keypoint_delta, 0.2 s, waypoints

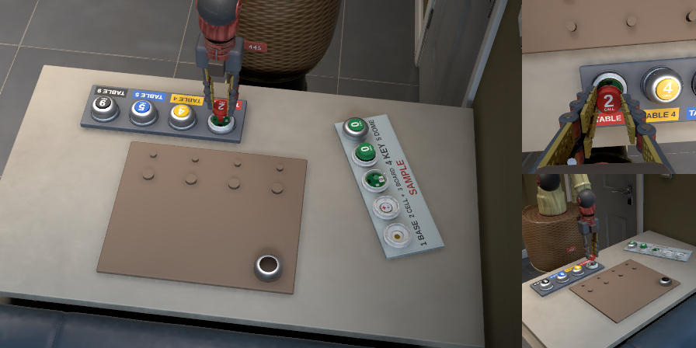R -57 1337 1180, 0 100 0, -99 0 15, 31. Base. Camera 1426, 2 80 59, 100 -2 0

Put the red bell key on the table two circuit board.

R499502500495501501507501499 B500500500
